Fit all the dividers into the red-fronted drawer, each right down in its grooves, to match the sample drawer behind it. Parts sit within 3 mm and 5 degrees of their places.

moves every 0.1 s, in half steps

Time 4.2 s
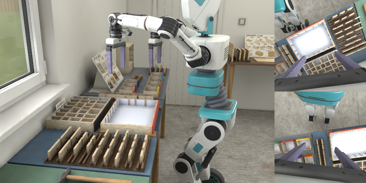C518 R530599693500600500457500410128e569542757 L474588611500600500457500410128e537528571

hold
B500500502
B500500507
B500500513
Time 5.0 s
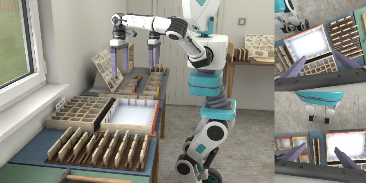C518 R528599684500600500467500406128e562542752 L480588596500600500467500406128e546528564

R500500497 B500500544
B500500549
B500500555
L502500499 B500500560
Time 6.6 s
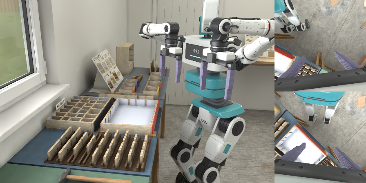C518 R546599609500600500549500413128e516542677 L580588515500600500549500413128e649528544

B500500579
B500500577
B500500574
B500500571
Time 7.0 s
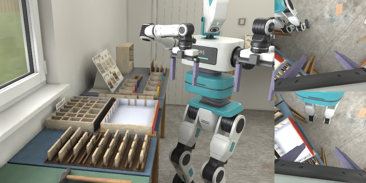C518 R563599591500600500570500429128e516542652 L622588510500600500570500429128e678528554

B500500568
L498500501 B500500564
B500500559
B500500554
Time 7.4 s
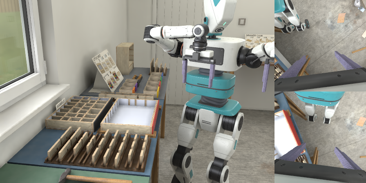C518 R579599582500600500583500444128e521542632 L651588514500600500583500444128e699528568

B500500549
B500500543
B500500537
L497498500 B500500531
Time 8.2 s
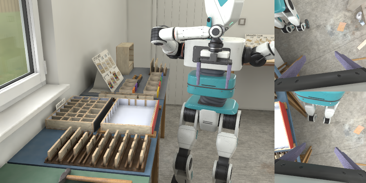C518 R594599576500600500592500460128e530542613 L678588522500600500592500460128e716528586

B504500502
B514500500
L499502498 B526500499
B538500500
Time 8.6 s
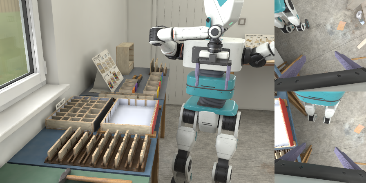C518 R591599569500600500592500460128e527542608 L675588515500600500592500460128e714528581

B547500500
B555500500
B560500500
B562500500
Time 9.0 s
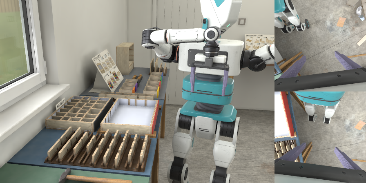C518 R581599546500600500592500460128e518542586 L664588491500600500592500460128e704528559

B562500500
B560500500
B555500500
B548500500
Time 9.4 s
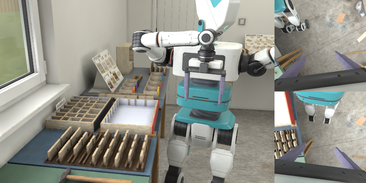C518 R571599524500600500592500460128e507542562 L655588470500600500592500460128e693528534

B539500500
B529500500
B517500500
hold
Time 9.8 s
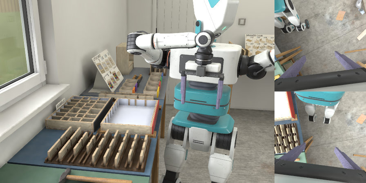C518 R566600511500600500592500460128e501542549 L649588457500600500592500460128e688528522

B499500496
B499500489
B500500481
B501500474
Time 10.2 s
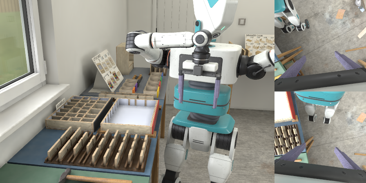C518 R563599513500600500590500457128e500542552 L645588456500600500590500457128e685528519

L497500500 B501500468
B500500462
R498500501 B500500456
R498500501 B500500451
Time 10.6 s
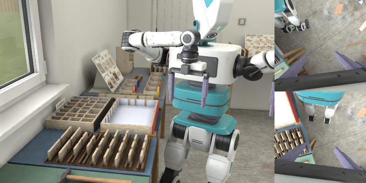C518 R553599517500600500585500447128e495542563 L628588451500600500585500447128e675528509

L499500498 B500500445
B500500440
L498500501 B500500435
L498500501 B500500431
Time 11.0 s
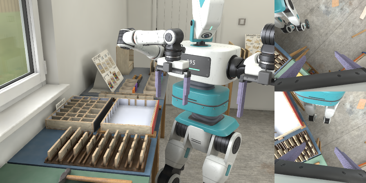C518 R536599527500600500571500430128e489542582 L595588446500600500571500430128e656528495

R498500501 B500500428
B500500425
B500500422
B500500420
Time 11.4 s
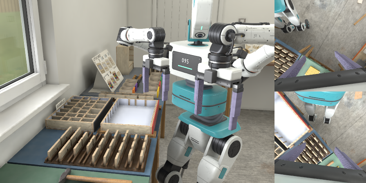C518 R520599542500600500553500415128e487542606 L558588450500600500553500415128e629528483

B500500419
B500500418
B500500418
L498500501 B500500419
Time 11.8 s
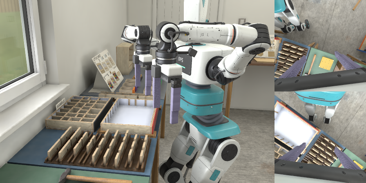C518 R507599562500600500530500405128e491542632 L520588463500600500530500405128e598528477

B500500420
L500500500 B500500421
B500500423
B500500426
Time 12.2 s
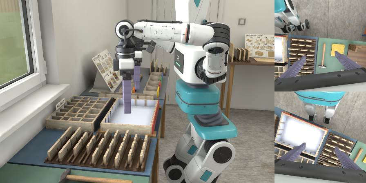C518 R500599584500600500506500400128e502542656 L489588485500600500506500400128e567528479

B500500429
B500500433
B500500437
L502500499 B500500442
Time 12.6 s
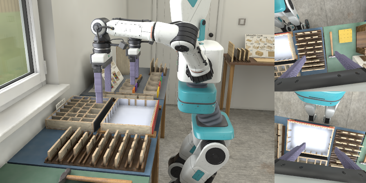C518 R498599603500600500485500401128e515542673 L467588508500600500485500401128e542528487

B500500447
B500500453
B500500459
R500500497 B500500465
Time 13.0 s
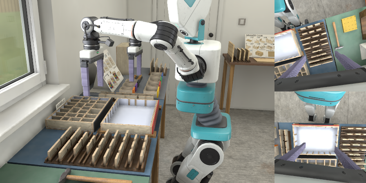C518 R499599616500600500472500404128e527542684 L455588526500600500472500404128e525528495

L500500497 B500500472
B500500478
B500500485
L502500499 B500500492
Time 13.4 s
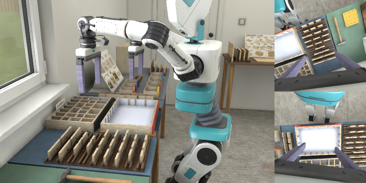C518 R500599621500600500466500406128e533542688 L451588534500600500466500406128e518528500

hold
hold
hold
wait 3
L499502498
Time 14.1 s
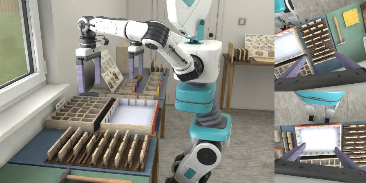C518 R500599621500600500466500406128e533542688 L451588534500600500466500406128e518528500

L498506497500502503500
L495510494499504506500e508498497
L494512492498506507500e510494497
L494516492498508507500e511496494
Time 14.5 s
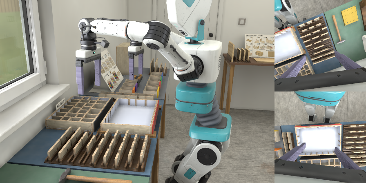C518 R500599621500600500466500406128e533542688 L450590533497600500464499407128e519528499

L491520489499508508500e511498491
L490522487499510508500e515498490
L490524487499512511500e517498489
L492528486497512512500e520498487
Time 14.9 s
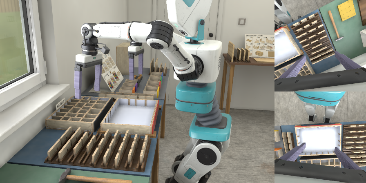C518 R500599621500600500466500406128e533542688 L448595531490599499456494410128e522527497

L493532488499514511500e521498488
L496536488500516513500e524500486
L497538490501518514500e528500483
L501538492501520514500e528502483
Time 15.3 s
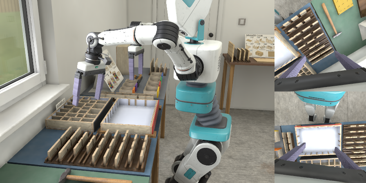C518 R500599621500600500466500406128e533542688 L447603528479598500446489416128e528527494

L503542495501522514500e528504483
L508546501502524516500e529504482
L513546507505526516500e531506481
L518546516507528515500e532508479
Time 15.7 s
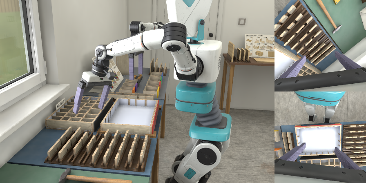C518 R500599621500600500466500406128e533542688 L448612528470595506435484426128e534528490

L510538523507528522500e531514478
L474510526509528537500e530518476
L433472525508530552500
L411440530506530562500
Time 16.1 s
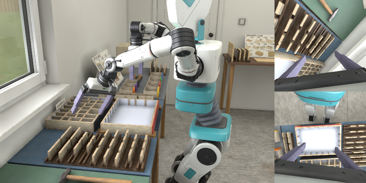C518 R500599621500600500466500406128e533542688 L443615533447582521425467442128e540533485

L414420540507532566500
L434408552506538569500
L457398562505542570500
L476396563501544568500
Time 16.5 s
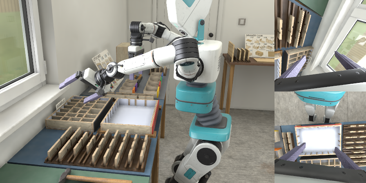C518 R500599621500600500466500406128e533542688 L428595544422546543438432461128e543540480

L486404550495542568500e502546480
L494416541488538566500e500564474
L506430543484538564500e491566479
L521444549483538562500e486562486
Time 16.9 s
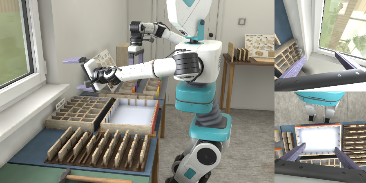C518 R500599621500600500466500406128e533542688 L427577555425512565471406484128e542551476

L535460557480540562500e484558490
L547478562478542559500e476554496
L557496565475544556500e472552500
L562512565472544555500e468550502
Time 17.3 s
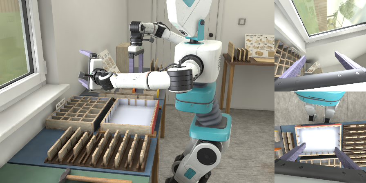C518 R500599621500600500466500406128e533542688 L437571569449496586514401504128e537563475

L565528563468544553500e465542507
L569546558466546550500e463534511
L567562549465546546500
L560572540464544544500
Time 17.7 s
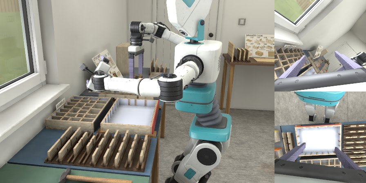C518 R500599621500600500466500406128e533542688 L452581582481507598554418516128e529571478

L554580529462544543500e458524518
Re500498500 L548586518460544540500e458514521
L536590507456542538500e459510522
L526592494453542537500e456506525
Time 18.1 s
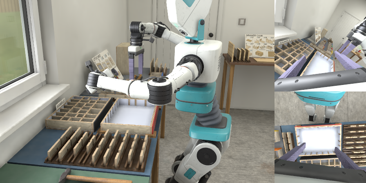C518 R500599621500600500466500406128e533542688 L462599586507535593582444515128e520575482

L515588480455538533500e460500524
L504580469455534530500e465496523
L493572462456530528500e466494525
L482562455454528526500e466490525
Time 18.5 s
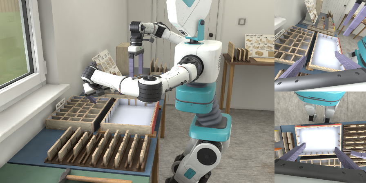C518 R500599621500600500466500406128e533542688 L464617580518567572595469505128e512575487

L476552450456526525500e469488525
L470540447459522522500e472488522
L469530445459518520500e477488523
L466520445461516518500e479486522
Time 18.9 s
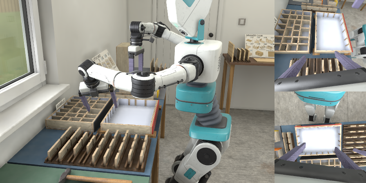C518 R500599621500600500466500406128e533542688 L458627568515589543599486495128e506572492

L466512448462514517500e479482522
L466504451467512516500
L468498454470508514500
L470496460473506511500
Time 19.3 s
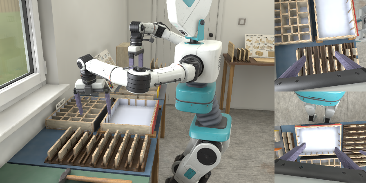C518 R500599621500600500466500406128e533542688 L450628557507598518599495489128e502569496

L475494466477506510500
L479492471481504508500
L483492475485502507500
L488494484491502505500
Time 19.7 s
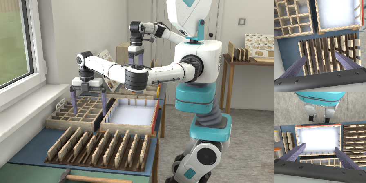C518 R500599621500600500466500406128e533542688 L445626550501600503599499486128e500567498

L493496491494502502500
Le500488503
hold
hold
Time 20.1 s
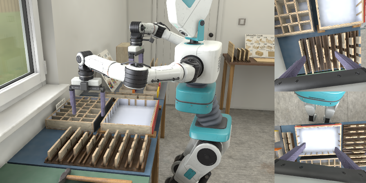C518 R500599621500600500466500406128e533543688 L444626549500600500599500485128e500566499

hold
L497502500500500500460
L484512502498500501460
L465524505498500501460
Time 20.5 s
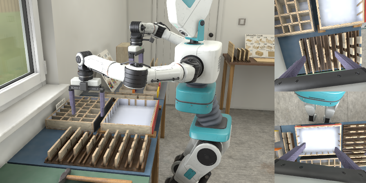C518 R500599621500600500466500406128e533542688 L444626549500600500599500485128e499566500

L441540509500500500460
L423550513500500500460
L416556513500500500460
L416558513498500501460
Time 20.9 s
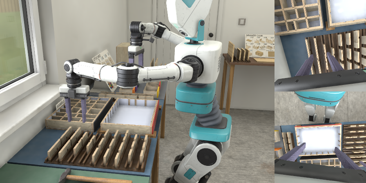C518 R500599621500600500466500406128e533542688 L427637551501600500599499485050e491569512

L420560512500500503480
L429558513
L455542508
L480524503
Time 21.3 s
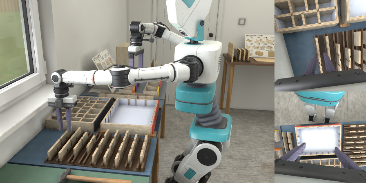C518 R500599621500600500466500406128e533542688 L413649553501600500599499485030e484575529

hold
L497502500
hold
hold
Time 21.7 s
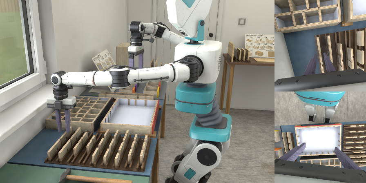C518 R500599621500600500466500406128e533542688 L412650553500600500599500485030e484576530

L500508500
L500516500
L498528501
L498534501
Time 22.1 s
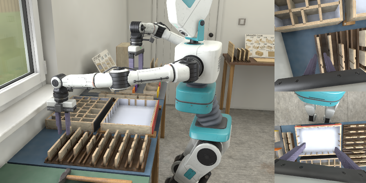C518 R500599621500600500466500406128e533543688 L412655553500600500599500485030e483577530

L500530500
L500520500
L500510500
hold
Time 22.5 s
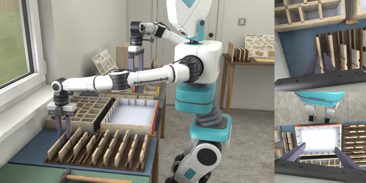C518 R500599621500600500466500406128e533543688 L412659553500600500599500485030e483580531

hold
L500500500500500500470
hold
hold
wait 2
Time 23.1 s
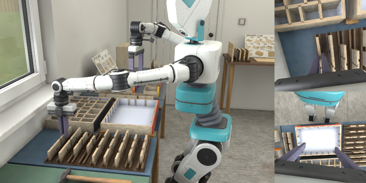C518 R500599621500600500466500406128e533543688 L412659553500600500599500485010e483580532

hold
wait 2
R500500500500544500460 L500490500
R500500500500588500460 L500478500
R500500500500600500460 L500466500
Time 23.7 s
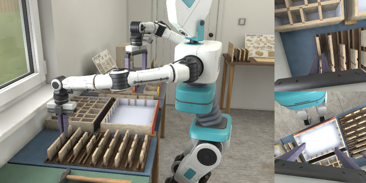C518 R500599621500600500430500429120e534541688 L412655553500600500599500485009e483579531

R500500500500600500500e512472498 L500460500
R500500500500602500460 L500456500
R500500500500602500460 L500454500
R502500499498600501460 L500456500
